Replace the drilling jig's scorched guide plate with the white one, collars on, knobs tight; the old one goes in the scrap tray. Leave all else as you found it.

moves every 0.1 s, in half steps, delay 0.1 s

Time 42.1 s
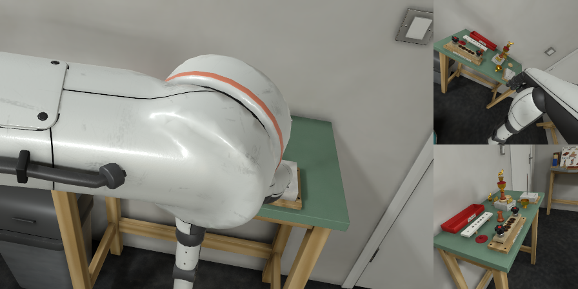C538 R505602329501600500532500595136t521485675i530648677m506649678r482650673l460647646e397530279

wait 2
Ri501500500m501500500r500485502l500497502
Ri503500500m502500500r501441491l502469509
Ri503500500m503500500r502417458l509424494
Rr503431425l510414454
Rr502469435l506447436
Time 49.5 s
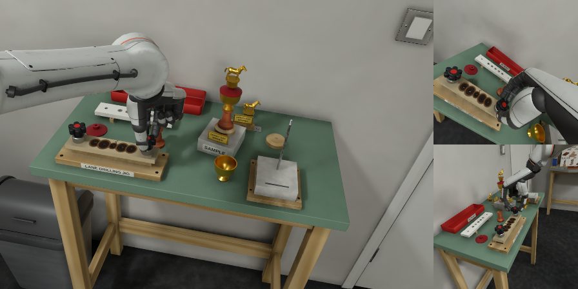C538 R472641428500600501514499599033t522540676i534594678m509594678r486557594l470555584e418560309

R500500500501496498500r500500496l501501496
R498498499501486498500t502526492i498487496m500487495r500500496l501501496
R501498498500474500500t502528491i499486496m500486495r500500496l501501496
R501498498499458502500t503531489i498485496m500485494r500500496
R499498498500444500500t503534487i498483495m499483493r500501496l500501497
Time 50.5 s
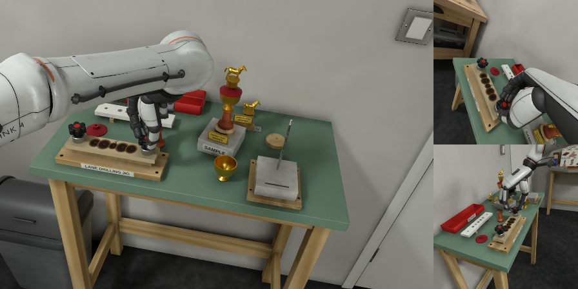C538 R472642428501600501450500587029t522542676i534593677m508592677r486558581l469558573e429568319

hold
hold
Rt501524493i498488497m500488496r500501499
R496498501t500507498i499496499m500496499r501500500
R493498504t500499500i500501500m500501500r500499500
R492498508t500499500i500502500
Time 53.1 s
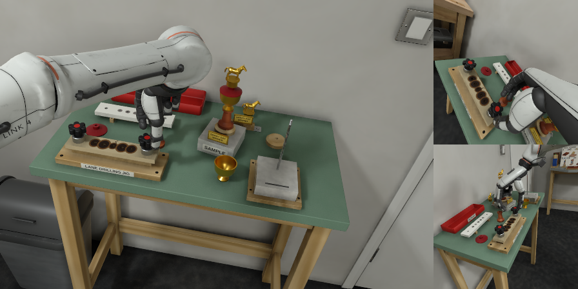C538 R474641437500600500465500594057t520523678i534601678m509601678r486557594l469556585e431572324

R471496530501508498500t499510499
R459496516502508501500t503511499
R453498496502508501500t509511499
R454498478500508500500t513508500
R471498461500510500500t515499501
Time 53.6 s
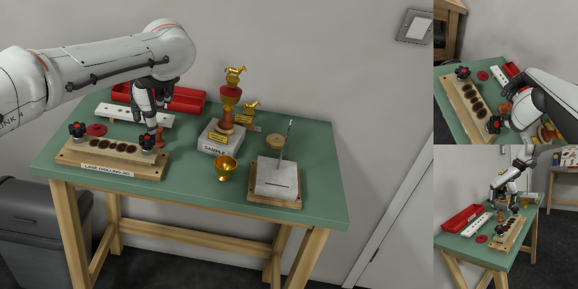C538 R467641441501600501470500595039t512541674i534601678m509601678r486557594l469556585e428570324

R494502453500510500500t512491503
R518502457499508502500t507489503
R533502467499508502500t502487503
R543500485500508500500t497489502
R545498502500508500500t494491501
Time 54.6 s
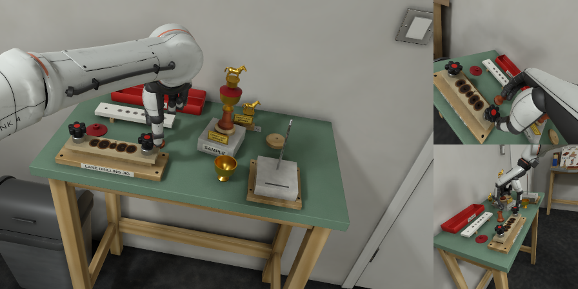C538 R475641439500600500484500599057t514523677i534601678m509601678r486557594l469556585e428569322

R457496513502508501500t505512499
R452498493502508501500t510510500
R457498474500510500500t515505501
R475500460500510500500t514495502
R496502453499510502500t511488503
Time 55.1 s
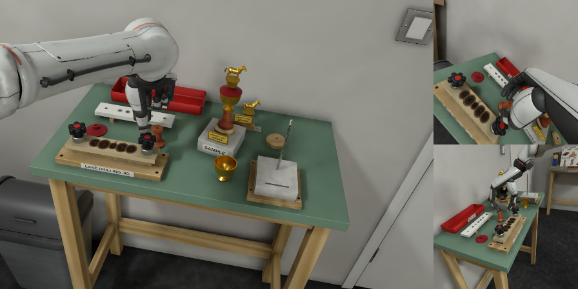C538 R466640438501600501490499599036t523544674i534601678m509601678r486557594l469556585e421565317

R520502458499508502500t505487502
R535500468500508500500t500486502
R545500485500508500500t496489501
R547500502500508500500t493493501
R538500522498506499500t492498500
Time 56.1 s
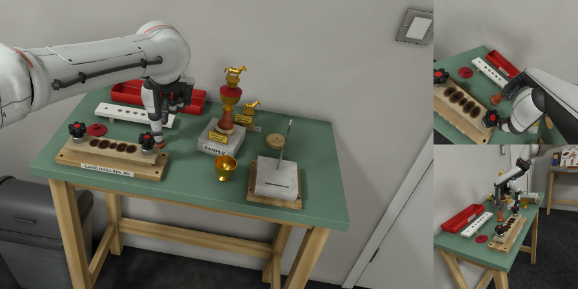C538 R476640441501600500503500600052t510528676i534601678m509601678r486557594l469556585e425567320

R453498492502508501500t513509500
R457500474499510502500t515502501
R476502458500510500500t514492502
R498502452500508500500t508487503
R520500458500508500500t503486503
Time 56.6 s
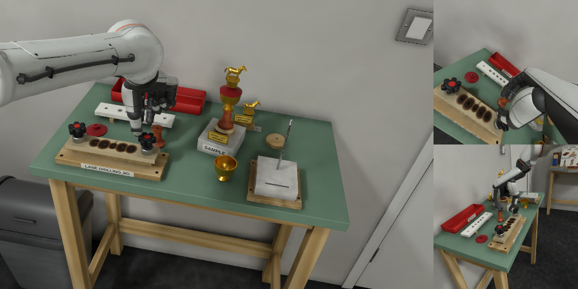C538 R468640435501600501509499600039t529541675i534601678m509601678r486557594l469556585e418562313

R533500467500512500500t497487502
R525500478499526502500t494490501
R511500482498542499500t492494500
R498498483498548499500t493498500
R496498484501548498500t496503500
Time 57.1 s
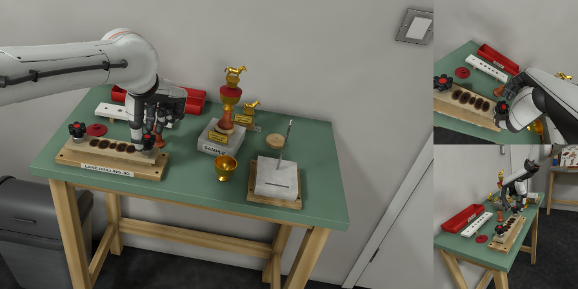C538 R472640429500600501537500593053t523526677i534601678m509601678r486557594l469556585e415559307

R498498491501530498500t499505500
hold
hold
hold
hold
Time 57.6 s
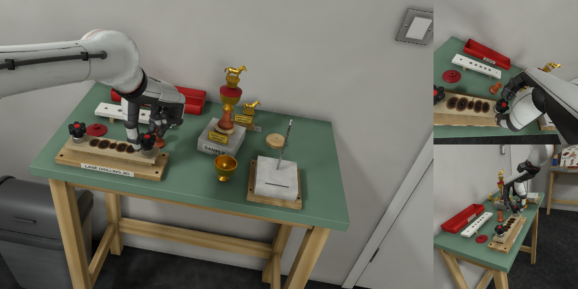C538 R472640428500600501549499587049t522531677i534601678m509601678r486557594l469556585e413559306

R499498498498512499500t500507500i500494500m500494500
R500498500498522499500
Rt500506500i500494500m500494500
R500500500501506498500t500506500i500494500m500494500
Rt500502500i500494500m500494500
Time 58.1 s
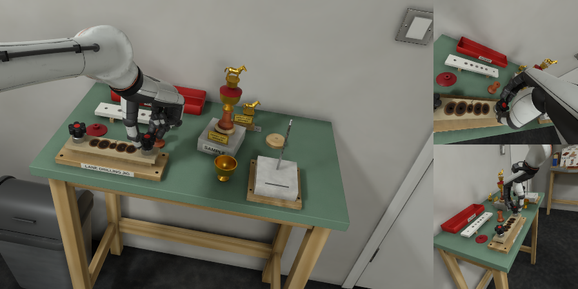C538 R472640429501600500558499581034t522538677i534594678m509594678r486557594l469556585e413559307

R499498498500500500500t500501499i500494499m500494499
Rt500506498i500497499m500498499
Rt501513497i499495498m499496498r500501497l501500497
Rt501518496i499493498m499494497r500500496l501501496
R499498498500496500500t501518496m499492497r500500496
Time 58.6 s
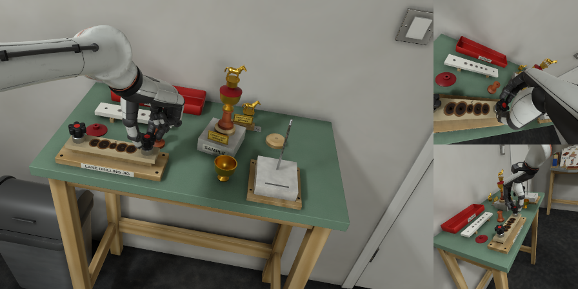C538 R472640429501600500558499581031t521540677i534592678m509592678r486557591l470556582e412559307

R499498498500478500500t501516496i499492498m500492497r500500496l501501496
R501498498500460500500r500500496
R501498498499452502500r500500496l501501497
R501498498499450502500r500501496l500501497
R501498498501448502500
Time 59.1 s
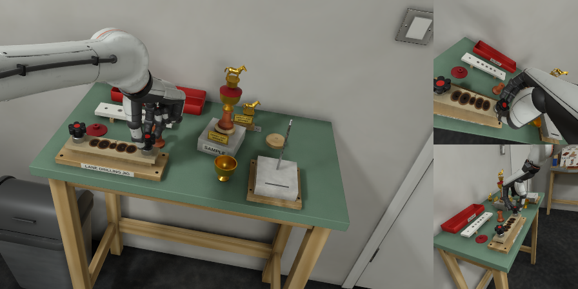C538 R472640429501600499528500596030t522540677i534592678m509592678r486557585l470558577e416560308

R499498498501446502500r499501496l500501497
R499496498501442502500
R501496498501438502500r499501497l500501497
R501496498499432502500
R501496498499428502500r500502498
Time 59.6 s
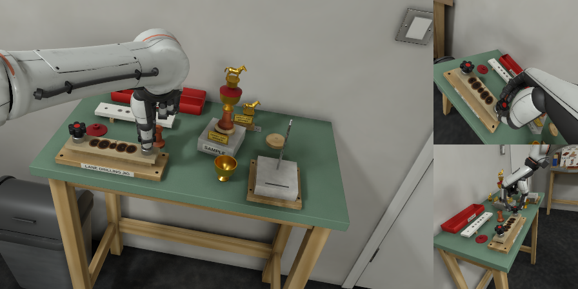C538 R472640429502600500472501596030t522540677i534592678m509592678r486558581l469559573e425565315

R501496498499424504500
R501496498499424504500
R499492498499444504500r499502499
R499482498499474502500
R501472498498494501500
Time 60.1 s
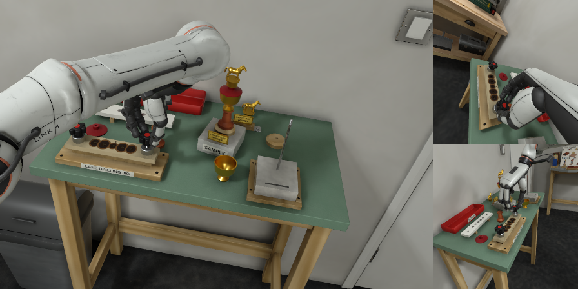C538 R472638429501600501427500568030t522540677i534591678m509592678r485561579l469560572e436577327

R502468499
R520484495499498502500
R549504488500496500500
R571528484500496500500
R577546483499494502500
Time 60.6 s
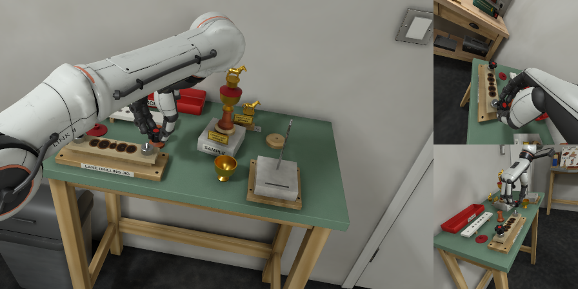C538 R481637427501600500425501566030t522540677i534591678m509592678r485561579l469560572e442583330

R575556483499494502500
R572560486498494499500
R553556489
R529552493501498498500
R509540496
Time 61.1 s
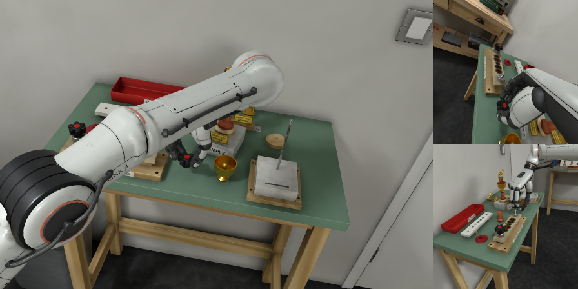C538 R497653424500600500422500563030t522540677i534591678m509592678r485561579l469560572e453597334

R503532497
R499518498
R497506497
hold
hold
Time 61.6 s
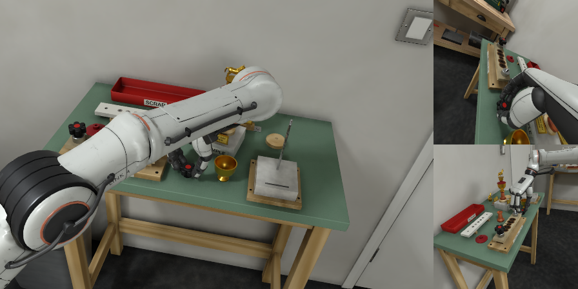C538 R497658423501600500422501563030t522540677i534591678m509592678r485561579l469560572e453596334

Rt501515496i498491497
hold
Rt501511498i499494499m500494498
R500500500t500504500i500499500m500499500
Rt500499500i500501500m500501500
Ri500502500m500502500
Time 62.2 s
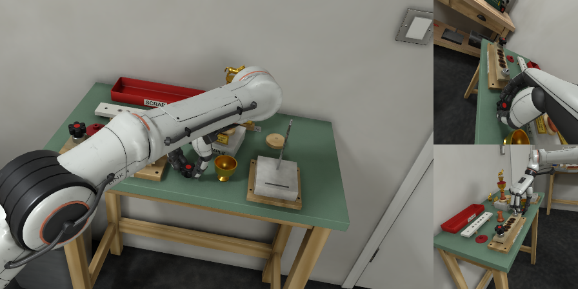C538 R498658424501600500422501563032t521539677i534591678m509592678r485561579l469560572e453596334

Rt500499499i500502500m500502500
Rt500498500i500503500m500503500
R499496498t500494500i500507500m500506500r500499502l500499502
R499484498t500493500i500508500m500507500r500498506l501497504
R496466499t500495500r500498505l501497508
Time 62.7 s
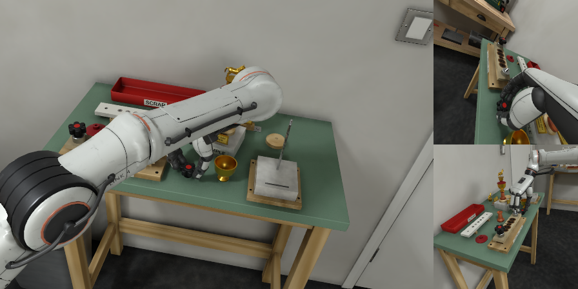C538 R498657423501600500422501563042t521534677i534598678m509598678r485560581l469559573e453596334

R487444501500508500500r500498509l500499505
R477432502500518500500l500500503
R466444503502528501500r500499507l501500502
R457466505504536501500r500500503l501500502
R448478507504544501500t500501500r500500503l501500502
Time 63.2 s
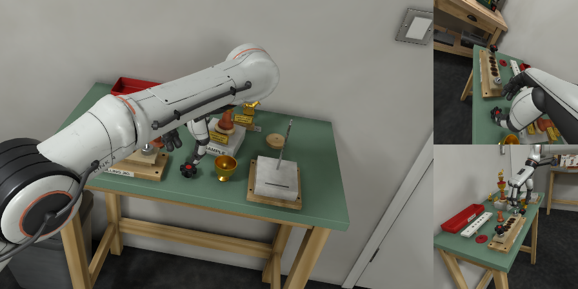C538 R493645424501600500430500572050t521531677i534602678m509602678r486557591l469557580e448588330

R442482507504550501500r500500501l500500502
R440488509504552501500
R438490508506554502500l501499502
R440490507506552500500
R455490505504538499500
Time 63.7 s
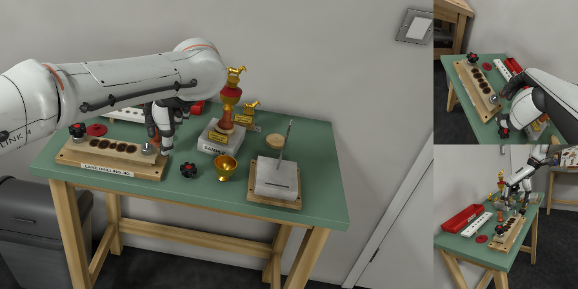C538 R477641428499600503474496597049t521531677i534602678m509602678r486557594l469556584e426564313

R472494503502522499500
R489498501502510499500
hold
R499498498
hold
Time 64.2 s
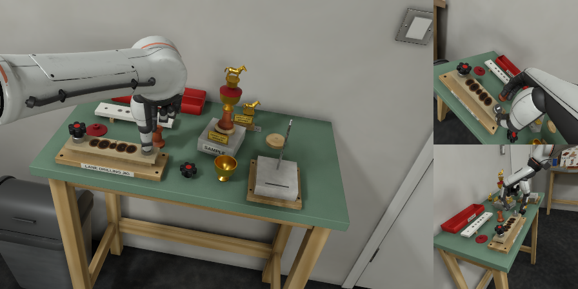C538 R472640429500600506489495599049t521531677i534602678m509602678r486557594l470555584e421562310

hold
R499512498500498500500t500502500i499498500m500498500
R499528496t500506500i499494500m500494500
R501534496
R501526498t500505500i500494500m500494500
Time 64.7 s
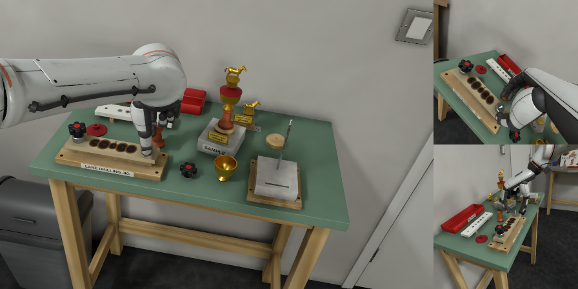C538 R472644428500600505488495599041t521535677i533598678m509598678r486557594l470555584e422562311

R499516498t500505500i500494500m500494500
R499510498i500494500m500494500
R501504498t500505500i500494500m500494500
Rt500505500i500494500m500494500
Rt499500500i500494500m500494500
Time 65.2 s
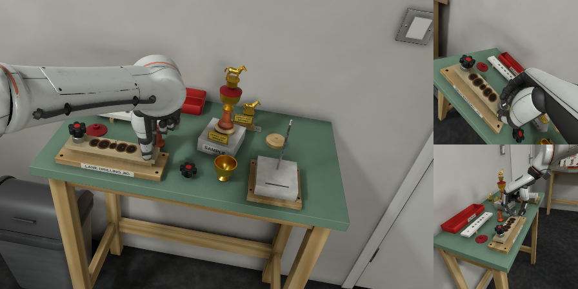C538 R472648428500600505488495599025t522542677i533588678m509588679r486557594l470555584e422562311

Ri500494499m500499499
Rt500505498i500498499m500498498
R499498498t501512497i500498499m500496498r500500497l500500498
R499498498t502515497i499497499m500494499r500500496l501501496
Rt501512498m500495499r500500496
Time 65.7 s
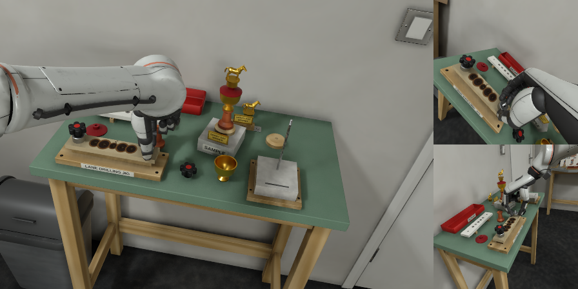C538 R472648428500600505488495599022t521543677i534585678m509586678r486557591l470556582e422562311

Rr500500496l501501496
Rt501512497i499496499m499495498r500500496l501501497
Rr500501496l501501497
R498494499t501513496i499495498m500494497r500501496l500501497
R498482499t502515496m500494497r500501496l500501497
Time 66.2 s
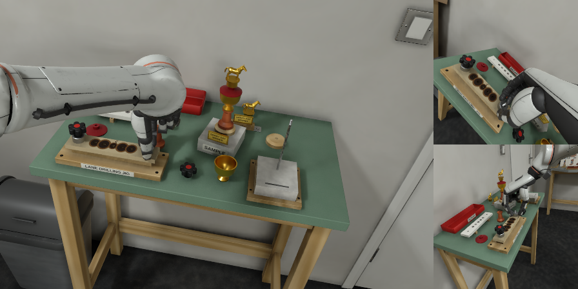C538 R472648428500600505489495599021t521543677i533585678m509586678r486558585l470558577e422562311

R501470498r500501496l500501497
R501460496r500501496l500501497
R501456498t501513497r500501497
R502454501
R509466506499502502500r499502499
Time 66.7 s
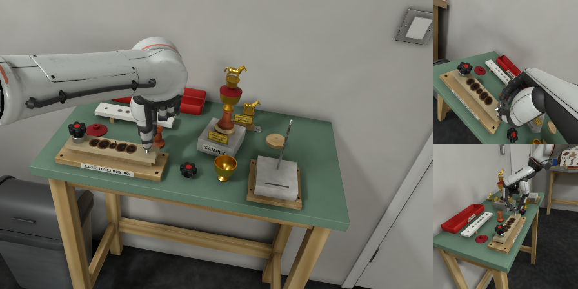C538 R472639428500600506488494599021t522544677i533586678m509586678r486559580l469559573e421562310

R531502523500514500500
R554540539500524500500
R564564548500528500500
R564570546502528501500
R548568536502522499500
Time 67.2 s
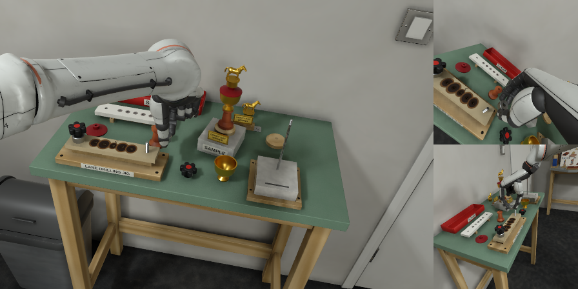C538 R484646437500600505505495600021t522544677i533586678m509586678r486560580l469559572e426566317

R531562523503514497500
R514548510
R504534501
R499518498
R499510498
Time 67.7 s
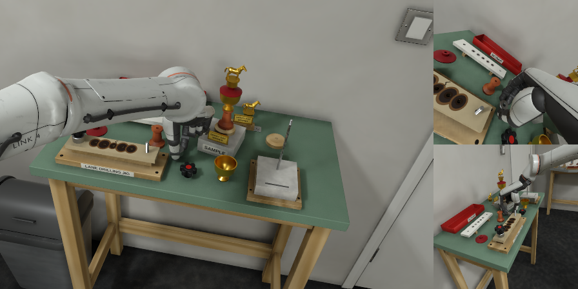C538 R490659442501600505514494599021t522544677i533586678m509586678r486560580l469559572e431572324

hold
hold
R499502498t501507498i500497499m500497499
R499500498t499500500i500499500m500499500
R499498498500500500500t500499500i500501500m500501500
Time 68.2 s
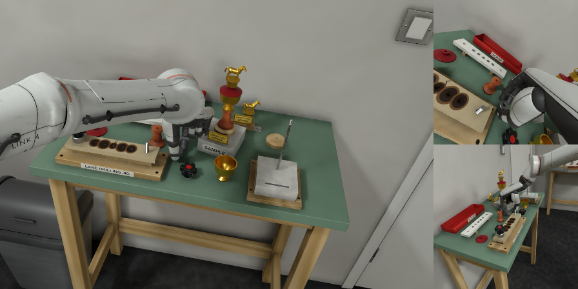C538 R490659442501600506514494599022t522543677i534586678m509587678r486560580l469559572e431572323

Rt500498500i500502500m500501500
Rt500498500i500502500m500502500
R500496500t500497500i500503500m500503500
R500482500t500491500i500509500m500509499r500500504l501498503
R499464498t500489500i500513500m500512500r500498505l501496505
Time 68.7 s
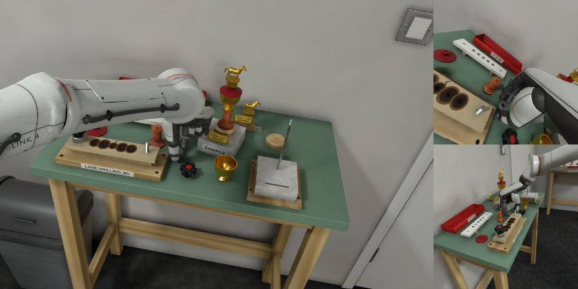C538 R490658442501600505514494599032t521538677i534591678m509592678r486560581l469559573e431572323

R493438496t500492500m500510500r500496506l500499506
R483420495t500497500r500498507l500499504
R458418495498500499500r500499506
R434432491r500501505l501500502
R410456489498500501500r500500503l501501504
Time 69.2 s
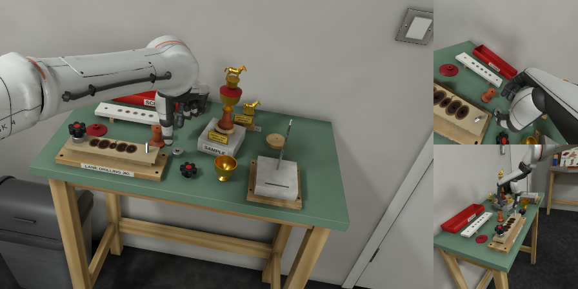C538 R482640441502600505514495599049t521531677i534602678m509602678r486557591l469556580e425566318

R398474485496500501500r500500503l501500502
R392488486l500500502
R390490485496500501500l500499502
R391490483
R393490484
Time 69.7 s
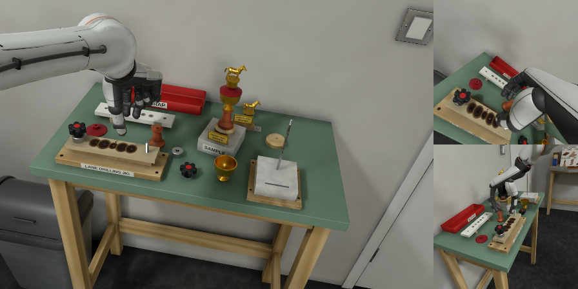C538 R453636437501600503515497599049t521531677i534602678m509602678r486557594l469556584e412559308

R394492484496498501500l501500501
R402492486
R426494489
R453494492497500503500
R479496494
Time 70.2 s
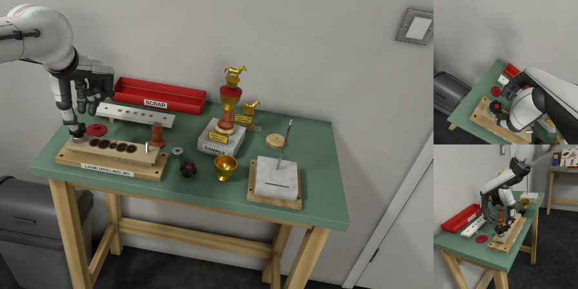C538 R432635435501600501514499599049t521531677i534602678m509602678r486557594l470556585e405556302

R495498497499500502500
hold
hold
hold
R502510501500498500500t500506500i500495500m500494500
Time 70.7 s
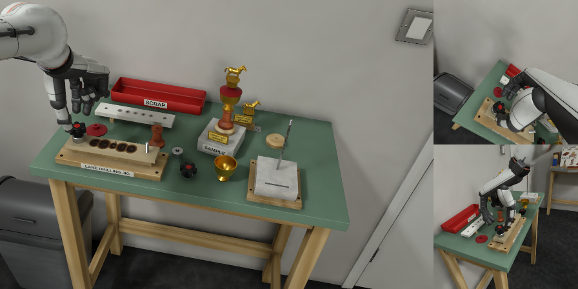C538 R430635434500600500515500599049t521531677i534602678m509602678r486557594l470556585e405556301

R502522501500496500500
R501530498t500505500i500495500m500494500
R501526498502498501500t500504500i500495500m500494500
R501518498t500504500i500495500m500494500
R501508498t500504500i500495500m500494500
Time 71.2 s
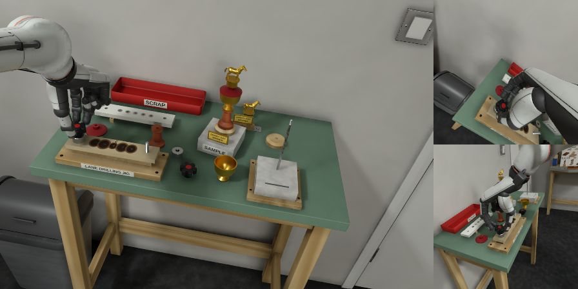C538 R430641435500600501512499599035t521538677i534594678m509593678r486557594l470556585e405557303

R501502498t500499500i500495500m500500499
Rt500507498i499497499m500496498l500500499
Rt502522494i498491497m499490496r500501496l500500497
R501500496500498500500t503535489i498485495m499483494r500500496l501500496
R501500496500490500500t504538487i498483495m499482493r500500496l501501496
R501498498500482500500i498483494r500500496l501501496
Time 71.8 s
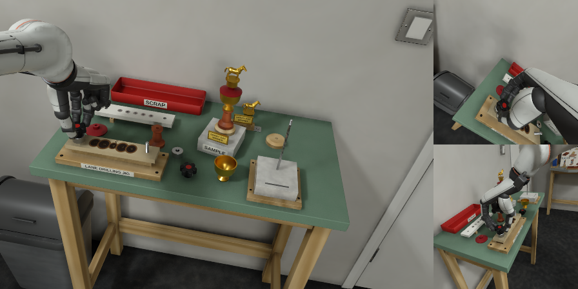C538 R430642435500600501511499599029t522540676i534591678m508591678r486557590l470556581e406557303

R501498498500472500500m500481492r500500496
R501500498499462502500r500501496l501501497
R501498498499456502500r500501496l500501497
R499498498499454502500
R499498498499452502500m498482493r500501496l500501497
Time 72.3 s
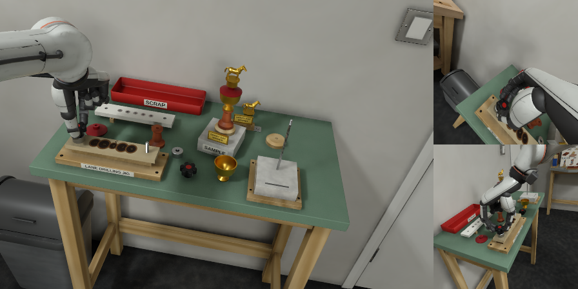C538 R430642435501600501483500599029t522541676i534590678m510591678r486558585l470558577e408558307

R499498498501450502500
R501498498501460502500
R501498498500472500500r499502498l500501498
R501498498500486500500
hold
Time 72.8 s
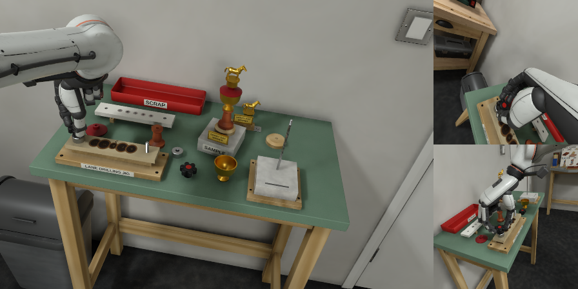C538 R430642435501600501447499585028t522541676i534590677m508590678r486559581l469559573e413562314

Rt502534488i497484495m500484493r500502499
Rt501526492i497488497m500487495
Rt500519495i498491498m500490497r500501499
R500500500t500507499i500497499m500496499r500499500
R498500501t500499500i501500500m499500500
R497500503i501501500m500501500
R494500507t500500499i500502500m500502500
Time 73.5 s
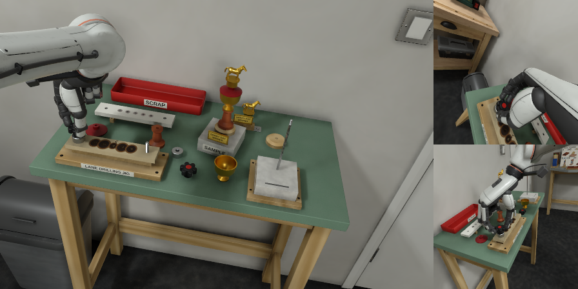C538 R430642435500600501446499584032t522538677i534591678m508591678r486560579l469559572e414562315

R494498509t500500499i500503500m500503500
R495498511500500500500t500499499i500506500m500506500r500499502l500499502
R505500522500502500500t499498499i500508500m500508500r500496504l501496504
R514498535500506500500t498501499i499506500r500498509l500499506
R506498541500506500500t497505499m501504500r500499506l501499504
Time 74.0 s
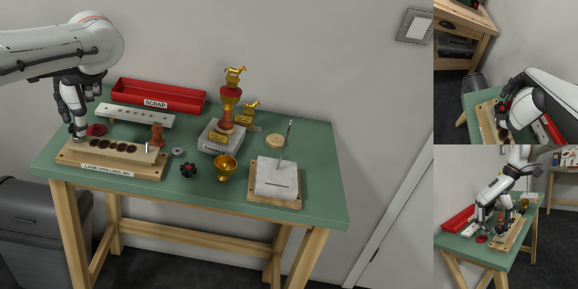C538 R430642439500600500447500585052t523525677i534599678m508599678r486557583l469557575e415564320

R489498541502506501500t498509499r500500504l501499507
R471498530502508501500t500510499r500500503
R459498516502508501500t503511499l501499505
R455496496502508501500t508510500r500500503
R458496479502508501500t511506501r500500503
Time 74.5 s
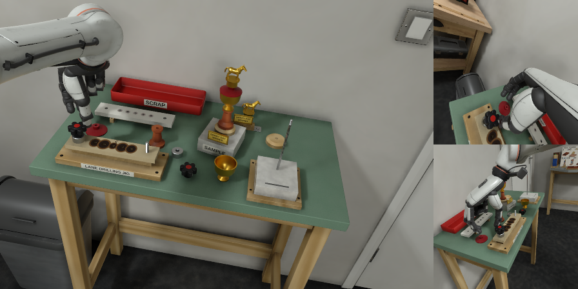C538 R427642447500600500451500587048t513532675i534600678m509601678r486557590l470555583e414566323

R475500462502508501500t511499502r500500503l500500501
R493500455500508500500t508494502
R515500459500508500500t504491502
R532500467500508500500t501489501
R541500484500508500500t497489501
